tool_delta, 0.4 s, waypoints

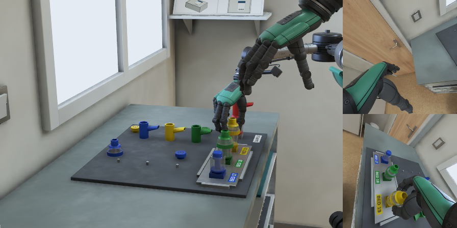R 165 470 1461, 0 100 0, -80 0 -60, 41, tips 15 18 124, 24 74 125, 6 73 125, -10 40 65, -21 39 59. L 184 217 926, 1 100 0, 99 -1 11, 96, tips 15 12 123, 21 -106 124, 4 -106 125, -13 -107 122, -28 -104 102. Base. Camera 553, 0 28 96, 100 2 0

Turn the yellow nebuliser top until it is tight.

R499500500500500501483t501515498i499492499m500493498r500500496l501500496 L500500500500499501500 B500500500
